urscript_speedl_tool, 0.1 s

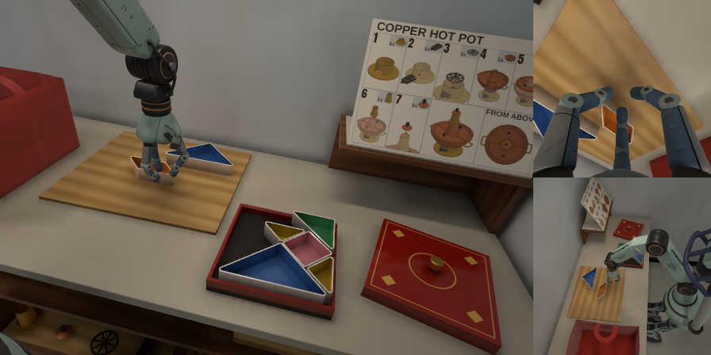R -202 436 645, 1 100 -2, -99 1 -12, 29, tips 0 -23 147, 19 11 147, -20 11 147. Base. Camera 528, 6 55 83, 99 -10 0

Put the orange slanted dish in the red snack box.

speedl(in_tool([-0.222, 0.180, 0.037, -0.03, -0.02, -1.07]), a=5)
rq_move(201)
set_thumb([0.000, 0.000, 0.000])
set_index([0.000, 0.000, 0.000])
set_middle([0.000, 0.000, 0.000])
set_base([0.000, 0.000, 0.00])
